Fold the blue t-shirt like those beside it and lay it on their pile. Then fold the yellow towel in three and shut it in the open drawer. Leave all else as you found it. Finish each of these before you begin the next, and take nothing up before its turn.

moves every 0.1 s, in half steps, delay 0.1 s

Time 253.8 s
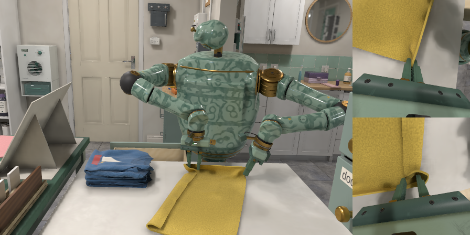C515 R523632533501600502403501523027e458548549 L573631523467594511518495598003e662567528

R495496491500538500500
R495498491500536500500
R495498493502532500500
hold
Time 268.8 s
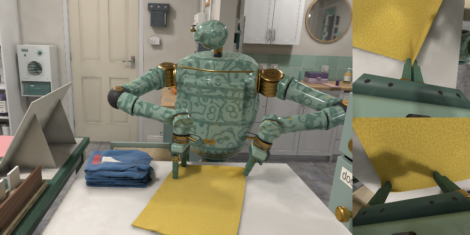C515 R509637533501600500467500405110e444566560 L573631523467594511518495598003e662566527

hold
R498496502
R498490504
R500482504
R501474506498500502487
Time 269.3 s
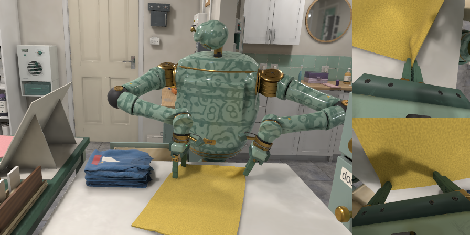C515 R509636534500600500468500405110e444566560 L573631523467594511518495598003e662566527

R503470510496500504500
R502468516494500503475
R502468520492500503500
R500468520492500503483
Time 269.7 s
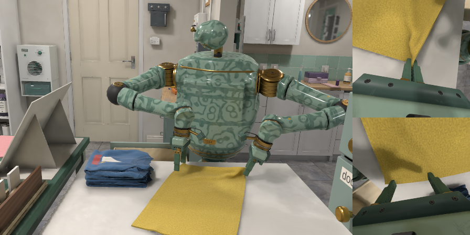C515 R510630536499600497468497405080e443561560 L573631523467594511518495598003e662566527

R500470522492500503500
R502470520490500503488
R502474520492498503500
R502476516494498503495
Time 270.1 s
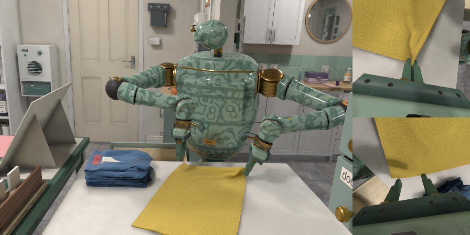C515 R510624540497599490468490406051e442556560 L573631523467594511518495598003e662566527

R501482514494500503500
R501488510
R499494506
hold
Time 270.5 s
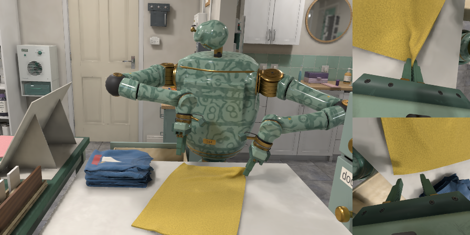C515 R510620543495599486469485406046e442552559 L573631523467594511518495598003e662566527

R500498500
hold
hold
R504504504
R505510507502500498497
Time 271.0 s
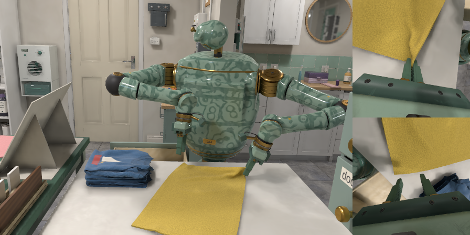C515 R510620543495599486469485406046e442552559 L573631523467594511518495598003e662566527

R511516511506500499500
R512522515508500497500
R516528520511500495500
R518530522511500495497e508534499
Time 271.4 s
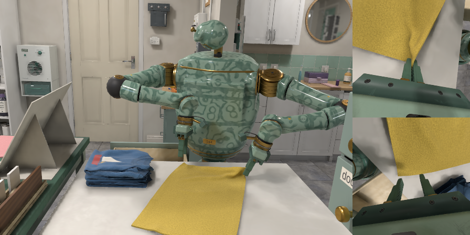C515 R512624546496599490468490406043e444554558 L573631523467594511518495598003e662566527

R518532522508500497500e510536499
R516534518508500497500
R511532513
R505530507
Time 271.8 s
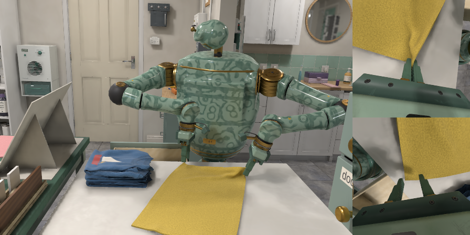C515 R516631549499600497468497405040e446561558 L573631523467594511518495598003e662566527

R502524504
R500516502
R500508502
hold
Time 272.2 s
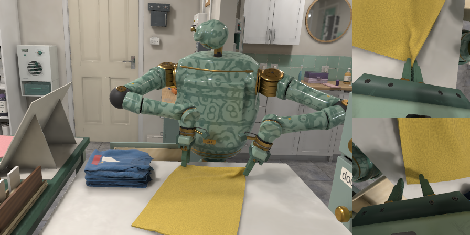C515 R516635550499600497468497405040e446566559 L573631523467594511518495598003e662566527

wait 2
R500500500
R500502500
R500504502
hold
R500502500
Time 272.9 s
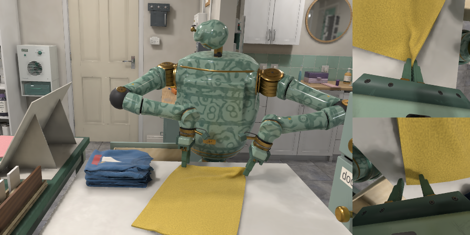C515 R516636550499600497468497405040e446566559 L573631523467594511518495598003e662566527

R500504500
hold
R500504502500500500496
hold
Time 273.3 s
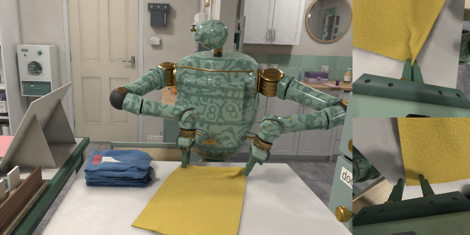C515 R516637550499600497468497405040e446567559 L573631523467594511518495598003e662566527

R500504500
hold
hold
hold
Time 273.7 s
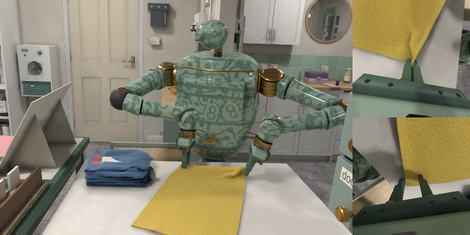C515 R516637550499600497468497405036e446567559 L573631523467594511518495598003e662566527

R502502500500500500494
hold
R500502502
hold
R500504502500500498496
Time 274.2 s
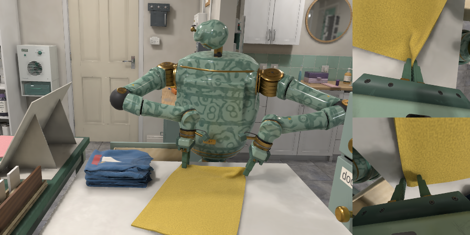C515 R516637550499600497468496405030e447567559 L573631523467594511518495598003e662566527

hold
R500502504502500500495
hold
R502504502502500500495
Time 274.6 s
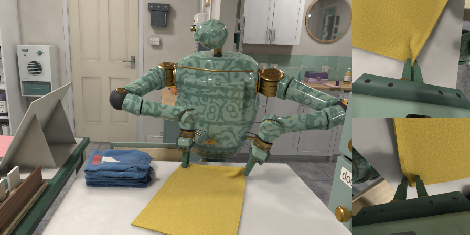C515 R516637550499600496468496405022e446567559 L573631523467594511518495598003e662566527

hold
R500502504500500500496
hold
R500504502502500500493
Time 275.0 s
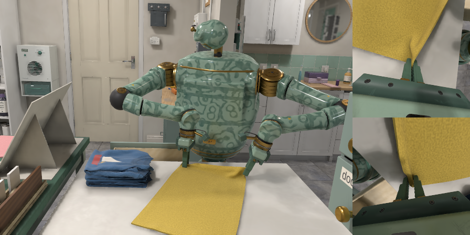C515 R516637550499600496468496405014e446567559 L573631523467594511518495598003e662566527

R500504502502500498493
hold
hold
hold
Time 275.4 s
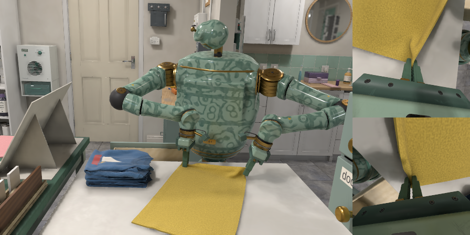C515 R516637550499600497468496405007e446567559 L573631523467594511518495598003e662566527

hold
R500502502
hold
hold
hold
R500504502
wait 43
R500500500500500500500
hold
hold
hold
R500500500
hold
hold
hold
R500500502500500500503
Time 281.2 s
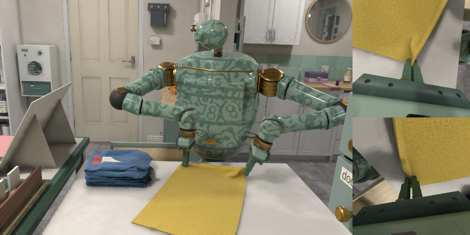C515 R516637550499600497468497405007e446567559 L573631523467594511518495598003e662566527

hold
R500500500
R500500500500500500495
R500500500500500500495
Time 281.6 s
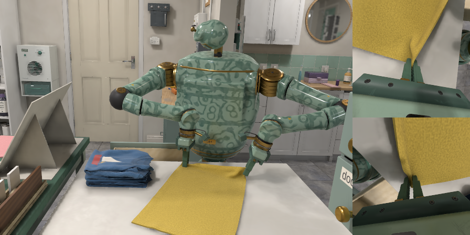C515 R516637550499600497468496405005e446567559 L573631523467594511518495598003e662566527

hold
hold
hold
R500500502500500500490
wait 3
R500496502 L502494504502500498500
R502490504502500500500 L503486506504500498500
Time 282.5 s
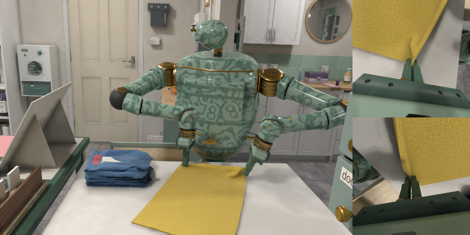C515 R516637550499600496468496405005e446567559 L573630523467594511518494598003e662566527

R502478504504500500500 L503476508506500499500
R502468504 L505468511506500499500
R500458504504500498500 L505462515508500499500
R500454504504500498500 L506458517510500497500
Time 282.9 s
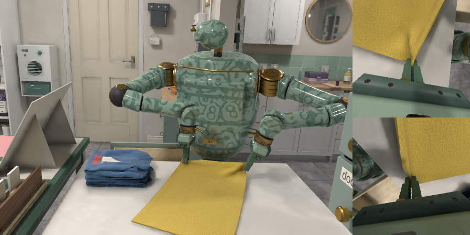C515 R516632550499600498468498405005e446564558 L574625525468594515517491598003e662564527

R500452502 L505456515512500497500
R500452502502500500500 L505456513510500497500
R500452502 L503456510508500499500
R500452502 L503456510508500499500
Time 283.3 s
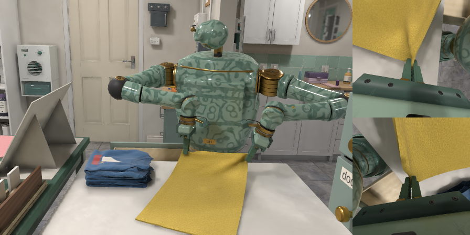C515 R516622551500600500468500405004e445555557 L575616527469593521517483597003e663560527

R500452502 L503458508508500499500
R500450502 L503458508508500499500
R500452502e500464502 L501456508508500499500
R500452502e502466502 L501454508506502499500
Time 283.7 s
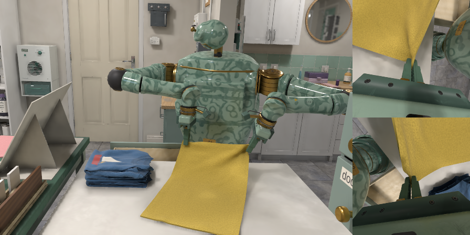C515 R516611551500600500468500405004e445546557 L576607529470592526517478596003e664556527

R500452502e504466502 L501456506504502498500
R500452502 L501454506
R502452502 L502452504500500500500
R500452502 L502452504498500500500
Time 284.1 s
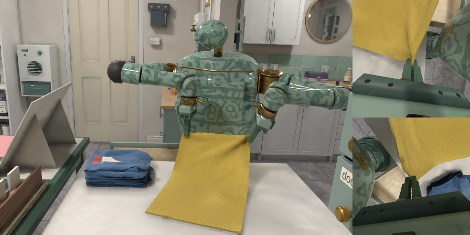C515 R516601551500600500468500405004e445539558 L576598530470591528517476596003e664553526

R500452502502500502500 L500452504498500500500
R500452502 L500452504498500502500
R502452502 L502452502
R502452502 L502452502498500500500
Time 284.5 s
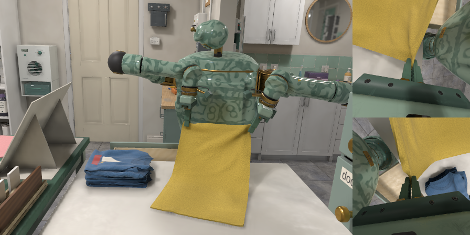C515 R516591551500600501468500405004e445530559 L576588531470592526517478596003e664549526

R500458502 L500456502498500500500
R500462500 L500462502
R500472500 L500472502
R502480502 L500480502500500500500
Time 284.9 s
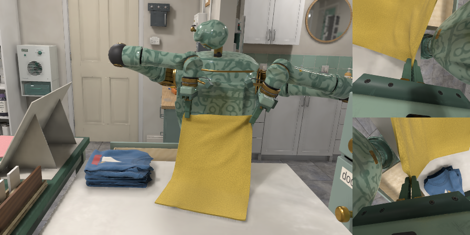C515 R516582551500600501468501405004e446523562 L576579531470592525517480596003e663545526

R500490502
R500496502 L500496502
hold
hold
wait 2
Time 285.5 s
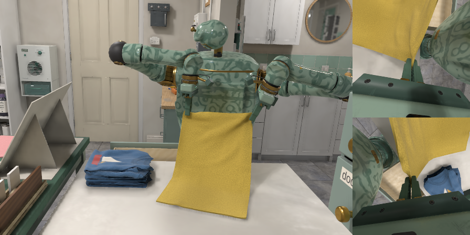C515 R516581551500600501468501405004e446521563 L576577531470592525517480596003e663544525

hold
R500504498 L500504498
R500512496504500498500 L501512494
R501520492506502497500 L501520490502502498500
R501526488508502497500e497536488 L503526488
R501532486508500497500 L503532486502502498500
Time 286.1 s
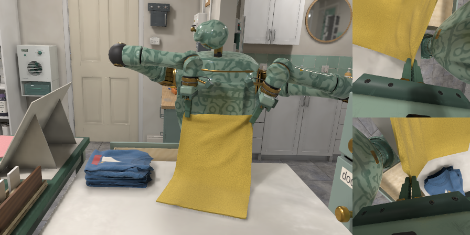C515 R516583550501600503468503405004e446523562 L576580530470592525517479596003e663545525

R502538484508500497500 L504538484502502498500
R502538482510500497500 L502540482502504498500
R500538482511500495500 L502540482502504498500
R500536482511500495500 L500538482504502496500
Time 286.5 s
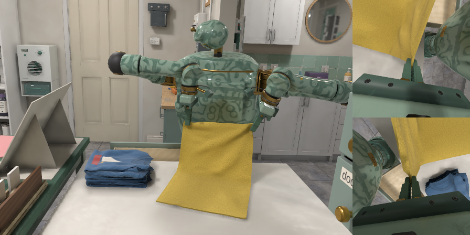C515 R517591547503599510468510406004e446532559 L577587527472592528519477595003e662549525

R498536484513500495500 L498536482506502497500
R498536482515500495500 L498536480508504497500
R498536480515500493500 L498536480508504497500
R496534481515500493500 L496534479509502495500
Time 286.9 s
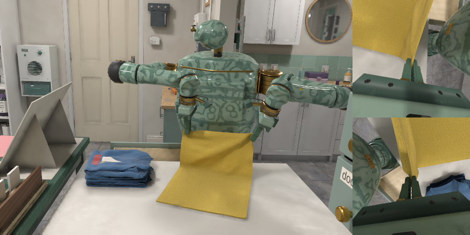C515 R516600542507598521468522408004e446542557 L577596522475591534521471593003e659553522

R494534481517500494500 L496534479509502495500
R496534481517500496500 L496534479510504497500
R496534479515500495500 L496534479510502497500e479510486
R496534479515500495500 L496534479511502495500
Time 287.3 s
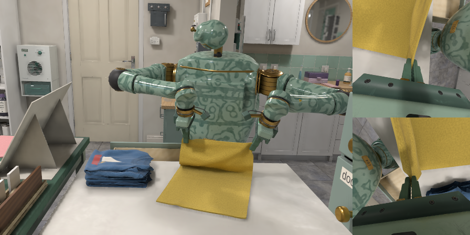C515 R515606538510595531470533410004e447547556 L576603518478589540522465591003e656556520

R494534479515500493500 L494534481509502495500
R494534481515500493500 L494536481510502497500
R494534481513502495500 L494534481512500497500
R494534481515500495500 L494534481515500495500
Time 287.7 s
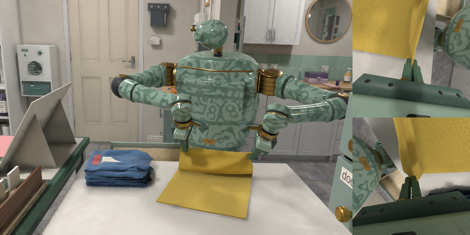C515 R514614534514590541471543415004e449554554 L575611513481586547522457588003e651559516

R494534481515500495500 L494536481515500495500
R494534481515500495500 L494536483515500495500
R496534481515500495500 L494534483515500495500
R496536483513500495500 L493536485512500497500
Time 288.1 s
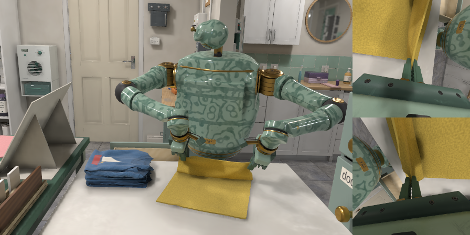C515 R513621530517585550473553420004e454560552 L574618509484581556521447582003e645563513

R495536485511500495500 L493538485512500497500
R495534489510500497500 L495534487510500497500
R497528492510500497500 L497528492508500497500
R499522494 L499522494506500499500
